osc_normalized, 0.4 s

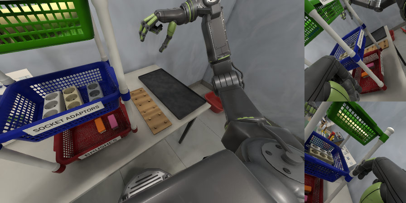R 490 -191 390, 10 52 -85, 16 84 53, 72, tips 15 3 125, 24 90 125, 7 90 125, -10 40 66, -22 38 59. L 197 424 342, 15 -27 -95, -48 82 -30, 0, tips 21 -44 80, 17 -48 124, 6 -44 74, -10 -40 66, -22 -39 59. Base. Head -22 48. Camera 93 -29 531, 62 -25 -74, -38 -93 0

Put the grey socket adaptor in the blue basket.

done
